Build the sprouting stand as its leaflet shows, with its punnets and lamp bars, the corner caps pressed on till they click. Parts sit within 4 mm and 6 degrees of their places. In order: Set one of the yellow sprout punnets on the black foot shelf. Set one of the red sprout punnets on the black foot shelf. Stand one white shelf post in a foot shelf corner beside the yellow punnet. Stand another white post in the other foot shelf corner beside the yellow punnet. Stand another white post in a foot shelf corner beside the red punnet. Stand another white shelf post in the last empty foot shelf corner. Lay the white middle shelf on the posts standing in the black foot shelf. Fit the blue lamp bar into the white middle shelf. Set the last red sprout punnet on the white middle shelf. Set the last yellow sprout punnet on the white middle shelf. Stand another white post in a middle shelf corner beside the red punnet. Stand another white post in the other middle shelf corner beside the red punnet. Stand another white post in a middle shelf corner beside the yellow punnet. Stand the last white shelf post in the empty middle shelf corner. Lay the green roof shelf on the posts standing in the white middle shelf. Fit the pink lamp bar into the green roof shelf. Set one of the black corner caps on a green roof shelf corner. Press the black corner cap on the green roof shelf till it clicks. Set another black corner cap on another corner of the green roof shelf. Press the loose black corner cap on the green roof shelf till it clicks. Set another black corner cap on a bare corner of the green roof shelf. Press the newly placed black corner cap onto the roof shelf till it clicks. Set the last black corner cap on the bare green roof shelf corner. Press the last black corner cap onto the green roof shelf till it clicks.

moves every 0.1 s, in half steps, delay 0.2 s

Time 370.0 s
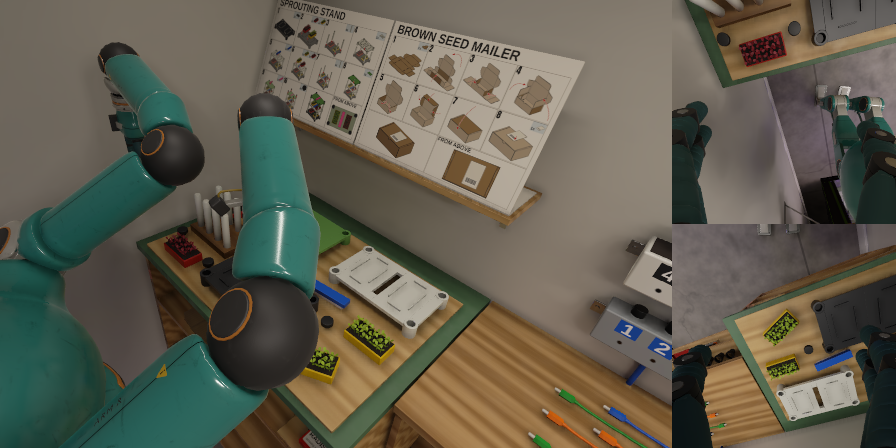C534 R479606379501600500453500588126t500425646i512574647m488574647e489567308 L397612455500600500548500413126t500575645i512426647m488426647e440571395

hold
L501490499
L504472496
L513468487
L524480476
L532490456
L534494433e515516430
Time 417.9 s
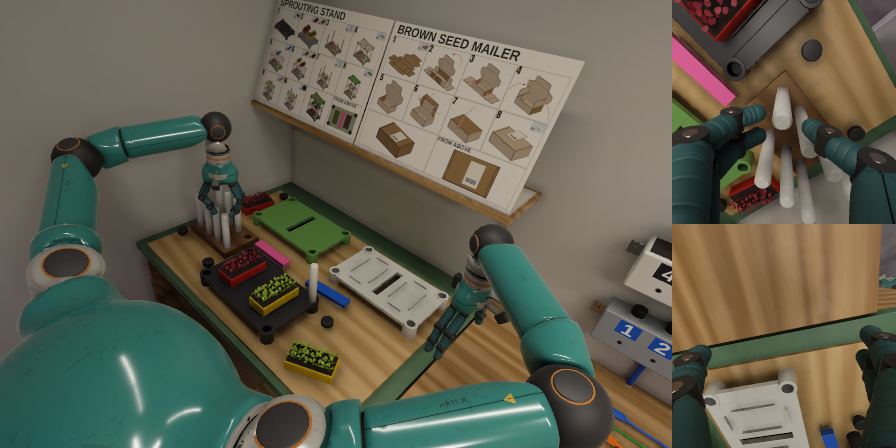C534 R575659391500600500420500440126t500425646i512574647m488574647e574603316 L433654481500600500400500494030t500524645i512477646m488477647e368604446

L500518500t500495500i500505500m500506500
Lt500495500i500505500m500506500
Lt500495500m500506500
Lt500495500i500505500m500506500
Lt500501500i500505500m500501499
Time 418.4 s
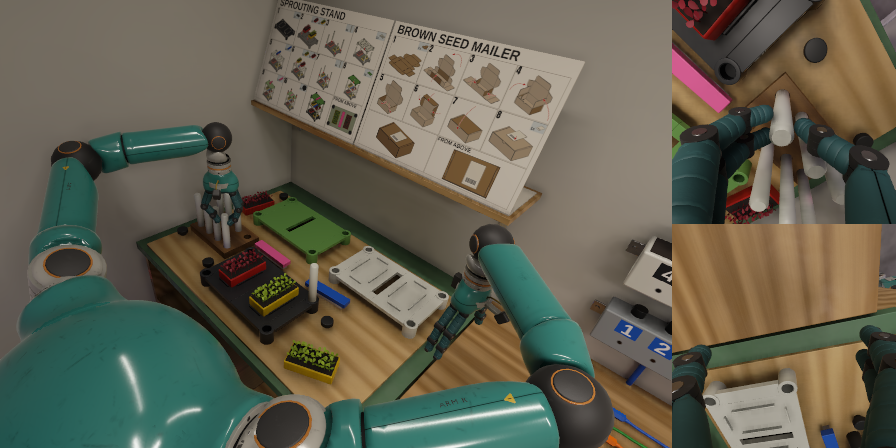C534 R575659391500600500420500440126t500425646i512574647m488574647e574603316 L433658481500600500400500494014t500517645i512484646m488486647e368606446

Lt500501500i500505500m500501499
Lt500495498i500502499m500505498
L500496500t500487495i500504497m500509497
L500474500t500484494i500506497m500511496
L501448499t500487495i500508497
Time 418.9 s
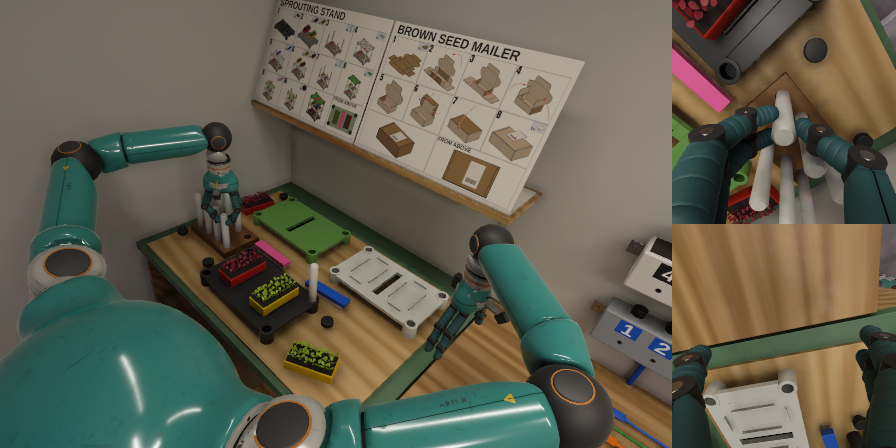C534 R575659391500600500420500440126t500425646i512574647m488574647e574603316 L433658481500600500400500494011t500516645i512487646m488488647e368606446

L504420493m500511496
L508404483i500509497
L519410460t500488495e518470498
L532428436i500509496m500512495e521468498
L541454417
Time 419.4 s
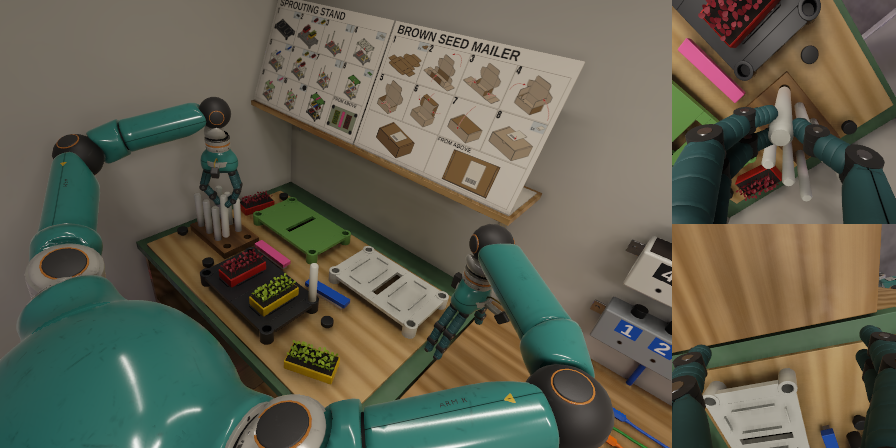C534 R575659391500600500420500440126t500425646i512574647m488574647e574603316 L435637477501600500400501494010t500514645i512487646m488488647e371600446

L545476407t500487495
L548488405499500501500
L548492405t500486494i500510496m500513495
L548494405t500485493i500511496m500514495e538482504
L550494403t500484493
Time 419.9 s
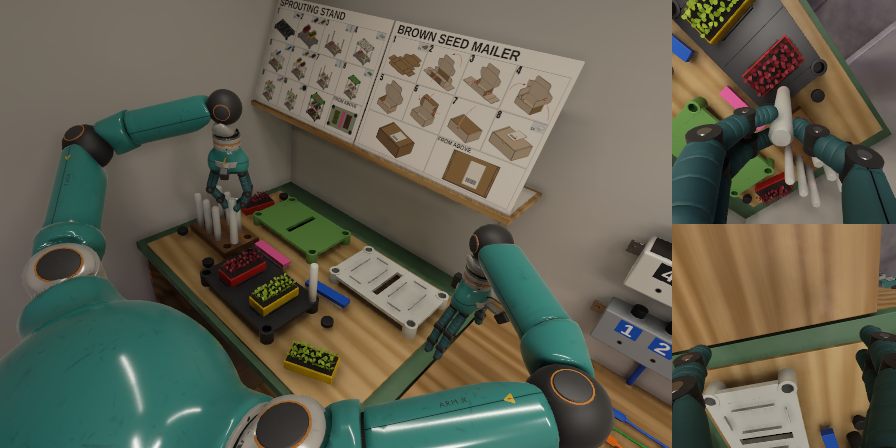C534 R575659391500600500420500440126t500425646i512574647m488574647e574603316 L448630452500600500400500494009t500514645i512487646m488488646e378595447

L548494405m500514494
L548494402500500500500
L548494405m500515494
L548496405
L545508407e569476489
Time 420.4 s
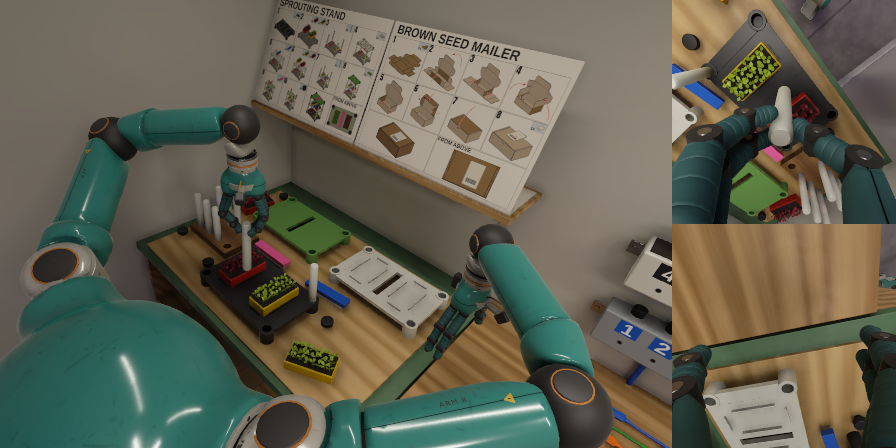C534 R575659391500600500420500440126t500425646i512574647m488574647e574603316 L462628426500600500400500494009t500514645i512487646m488488647e394590448

L543524416
L533550434
L525570454
L512568476
L504554490499500499500
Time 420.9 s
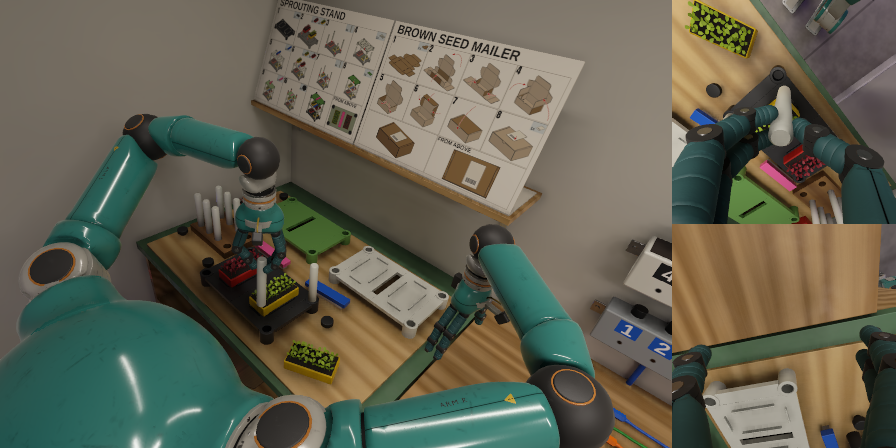C534 R575659391500600500420500440126t500425646i512574647m488574647e574603316 L472638406500600500400500494009t500514645i512487646m488488647e411589446

L500530497
hold
hold
hold
L503504500501500496500
L504510499504500493500
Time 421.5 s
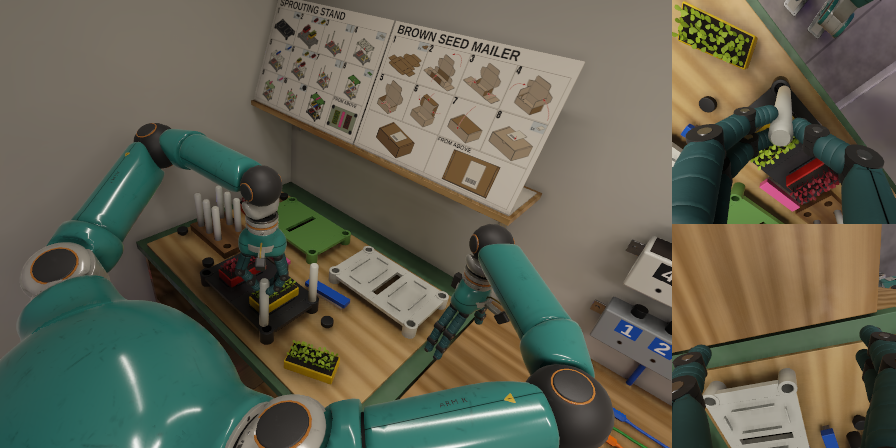C534 R575659391500600500420500440126t500425646i512574647m488574647e574603316 L473645405500600499400500494009t500514645i512487646m488488647e412593447

L503516497
L501522499
L500526500
L500524500
L500522500
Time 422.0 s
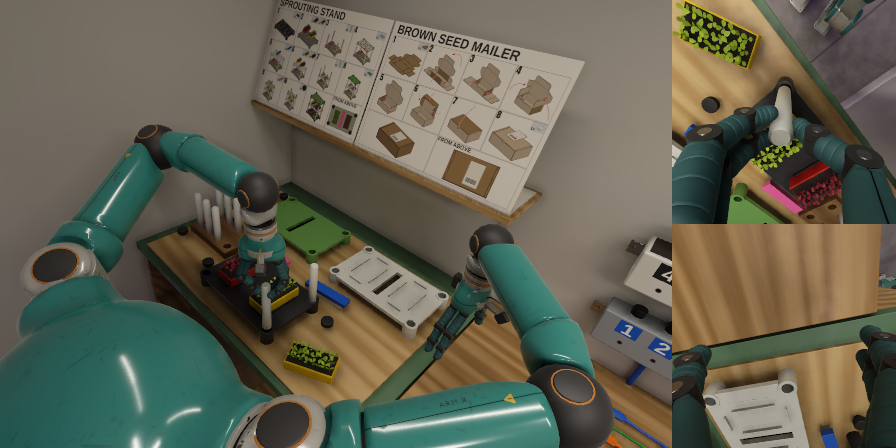C534 R575659391500600500420500440126t500425646i512574647m488574647e574603316 L473649405503600501400503494009t500514645i512487646m488488647e412595448

L500522500
L500516500
hold
hold
L500500500t500492497i500506498m500508497
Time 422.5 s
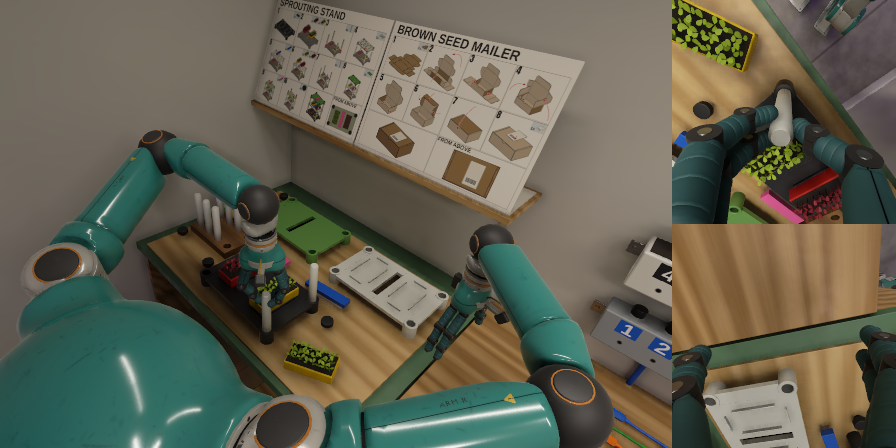C534 R575659391500600500420500440126t500425646i512574647m488574647e574603316 L473654405503600501400503494009t500514645i512487646m488488647e413597449

Lt500500501i500501500m500501500
L500498503t500502500i500498500m500499500
Lt500502500i500497500m500497500
L500498500t500503499i500496500m500496500
L500494500t500508500i500492500m500490500
L500476500t500508500i500491500m500490500e497482494
L499460501t500506500i500494500m500493499e494474492
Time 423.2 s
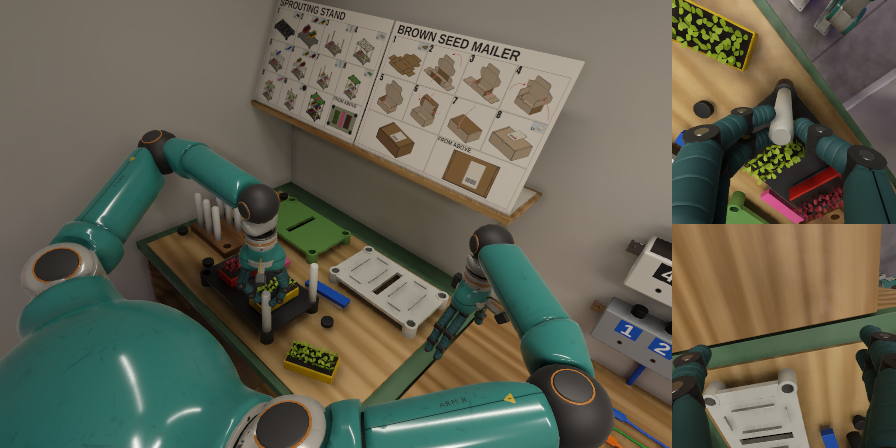C534 R575659391500600500420500440126t500425646i512574647m488574647e574603316 L473654405503600501400503494016t500518645i512483646m488485647e413597449

L495460511e483476495
L490468527m500499500e475490500
L481480554e453504508
L473490580e437514511
L467496594499500501500e425518511
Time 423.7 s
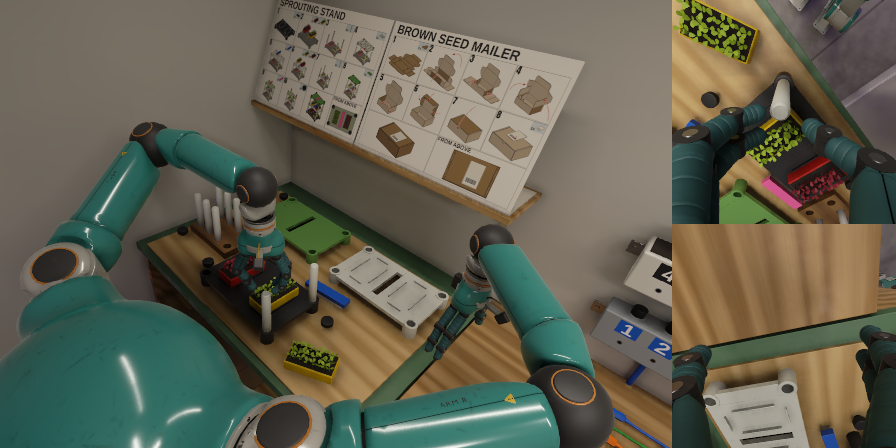C534 R575659391500600500420500440126t500425646i512574647m488574647e574603316 L472645409503600501400503494031t500525645i512477646m488476646e406593448

L465496597e428514505
L465494597
L465494600501498501500
L465494600
L466494598
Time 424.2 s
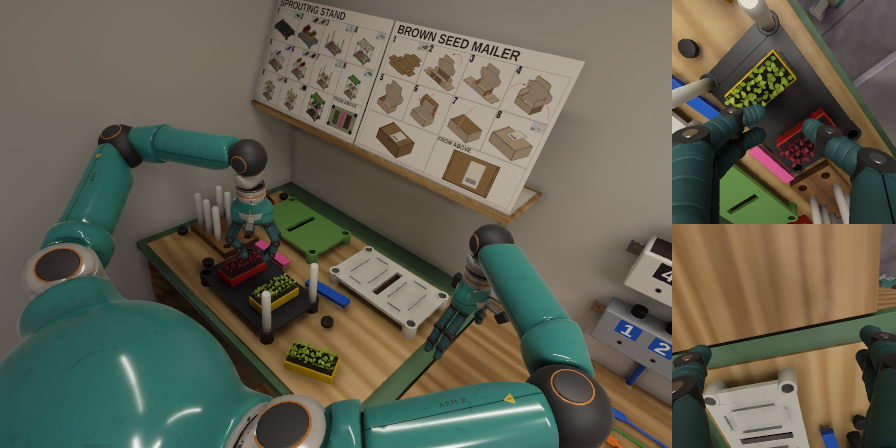C534 R575659391500600500420500440126t500425646i512574647m488574647e574603316 L462644434503600500400503494031t500525645i512477646m488476647e388597449

L465494597499500501500
L465496597
L466496598e482500496
L466494598501500501500
L466492598
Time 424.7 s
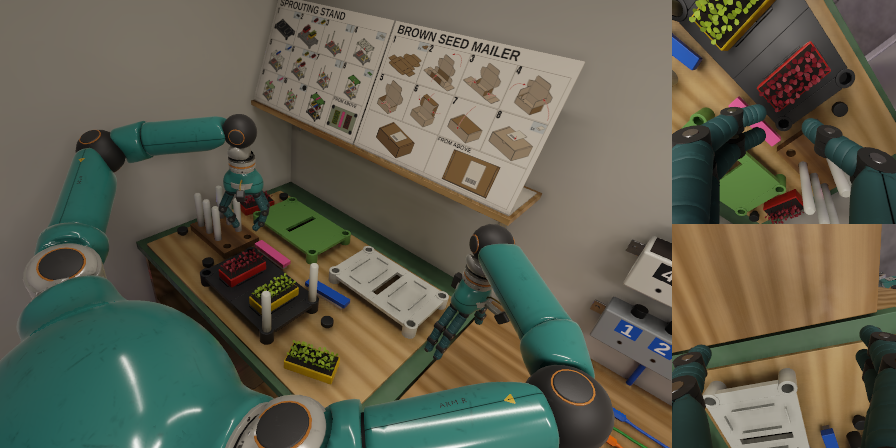C534 R575659391500600500420500440126t500425646i512574647m488574647e574603316 L452642461502600500400502493031t500525645i512477646m488476647e379599449

L465496597
L467496597501498501500
L467496597500498503500
L470500588
L474510573
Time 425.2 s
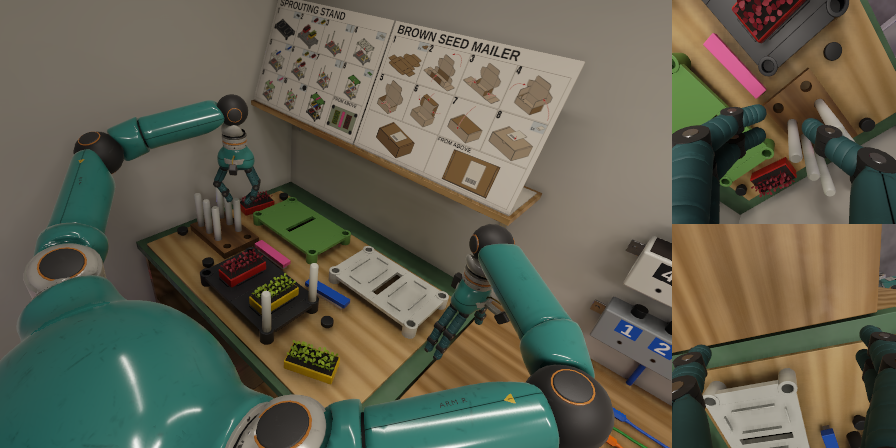C534 R575659391500600500420500440126t500425646i512574647m488574647e574603316 L442641487501600500400501492031t500525645i512477646m488476647e382601450

L484524548
L492532526
L497522509
hold
hold
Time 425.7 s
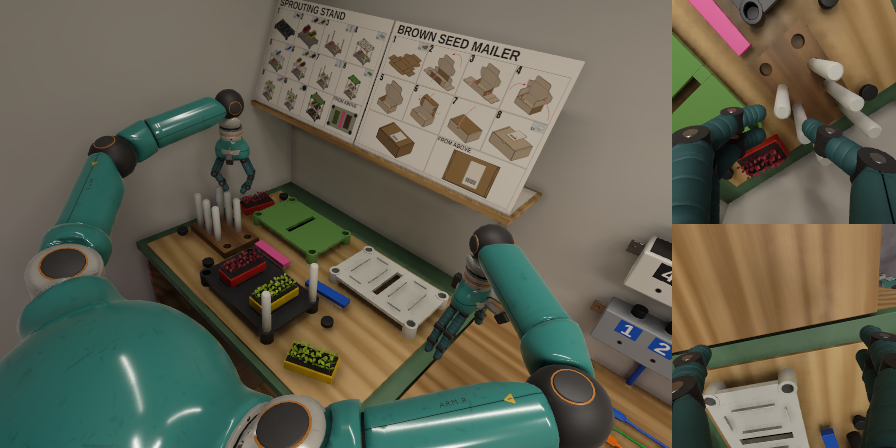C534 R575659391500600500420500440126t500425646i512574647m488574647e574603316 L436645501500600499400500492031t500525645i512477646m488476647e385604451

L500500500
L500504500e499494499
L500516500
L500530500499500499500
L500540500
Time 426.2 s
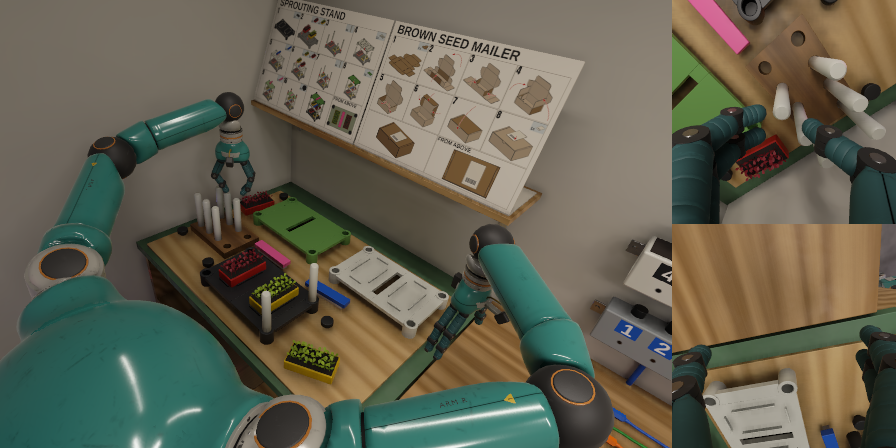C534 R575659391500600500420500440126t500425646i512574647m488574647e574603316 L436647501500600500400500492031t500525645i512477646m488476647e384604451

L500542500t500496500i500504500m500505500
L500536500t500495500i500505500m500506500
L500532500
L500518500t500495500i500505500m500506500
Lt500495500i500505500m500506500
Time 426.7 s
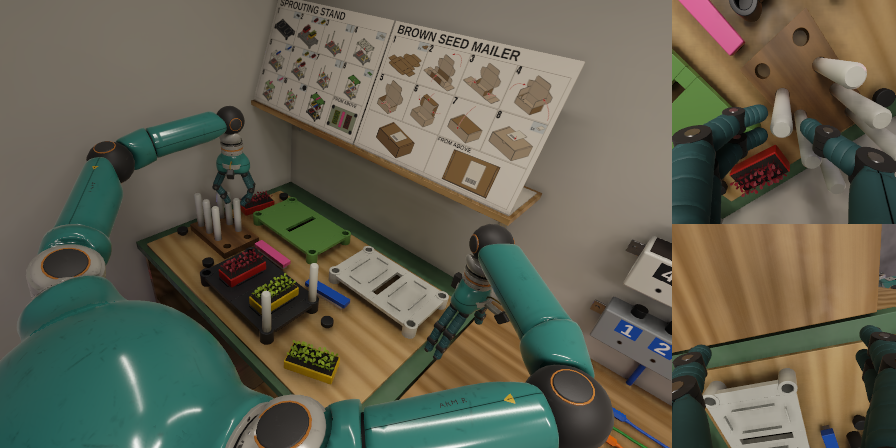C534 R575659391500600500420500440126t500425646i512574647m488574647e574603316 L436656501501600499400500492024t500521645i512480646m488480647e383608451

Lt500495500m500506500
Lt500495500i500505500m500506500
L500500500t500500501i500505500m500501499
Lt500501500i500505500m500501499
Lt500495498i500502499m500505498
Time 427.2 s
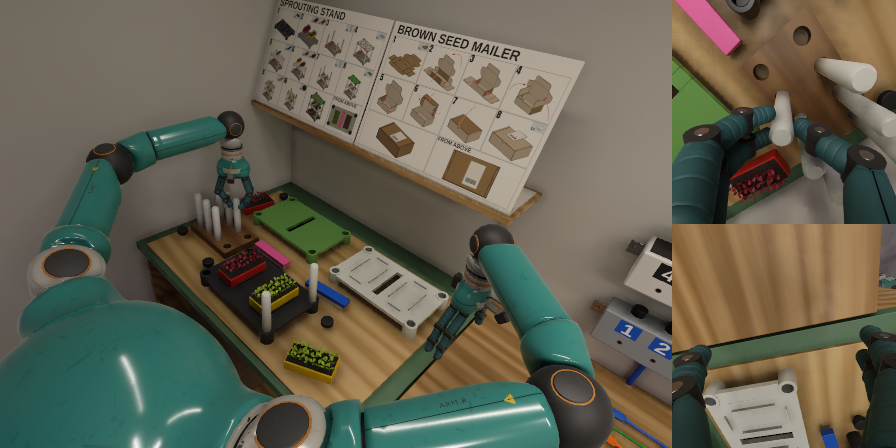C534 R575659391500600500420500440126t500425646i512574647m488574647e574603316 L436658501501600499400501492013t500516646i512485647m488486648e382608451

L500498500t500488495i500505497m500509497
L500480500t500485494i500506497m500511497
L501460499i500508497
L503446494t500488495m500511496
L505446489i500508497
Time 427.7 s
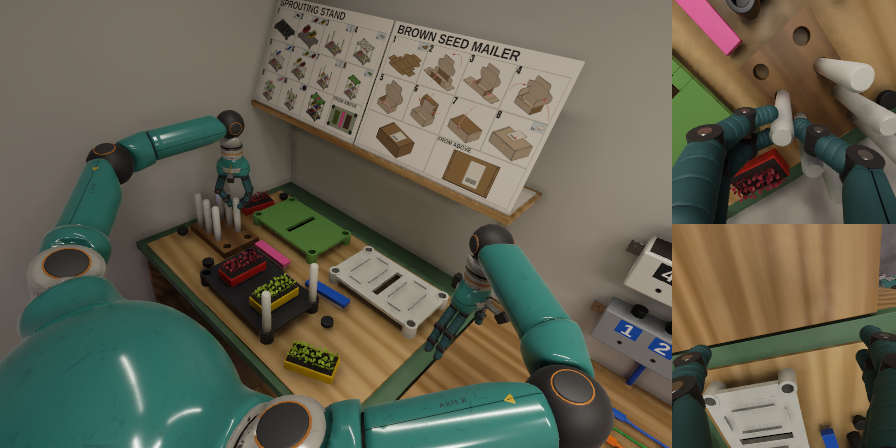C534 R575659391500600500420500440126t500425646i512574647m488574647e574603316 L436655501501600499400501492010t500514645i512487646m488487647e383607451

L515460470
L528478449e490482493
L536490429
L541496417501500501500
L540500419t500487494i500509496m500512495
